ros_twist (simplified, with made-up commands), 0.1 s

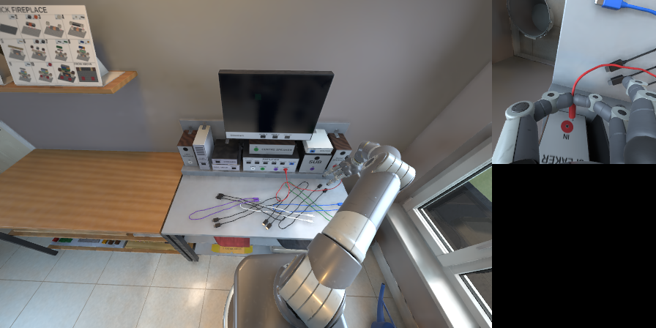R 647 -483 87, 17 1 -98, -15 99 -2, 0, tips 0 -13 158, 30 95 176, 0 8 161, -30 95 176. Base. Camera 20 153 920, 68 -3 -74, -4 -100 0

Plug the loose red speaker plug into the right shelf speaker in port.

twist: {linear: {x: 0.054, y: -0.010, z: -0.016}, angular: {x: 0.00, y: -0.02, z: 0.09}}
gripper: {position: 0.000}
thumb: {thumb_x: 0.000, thumb_y: 0.000, thumb_z: 0.000}
index: {index_x: 0.000, index_y: 0.000, index_z: 0.000}
middle: {middle_x: 0.000, middle_y: 0.000, middle_z: 0.000}
ring: {ring_x: 0.000, ring_y: 0.000, ring_z: 0.000}
cmd_vel: {linear: {x: 0.000, y: 0.000}, angular: {z: 0.00}}
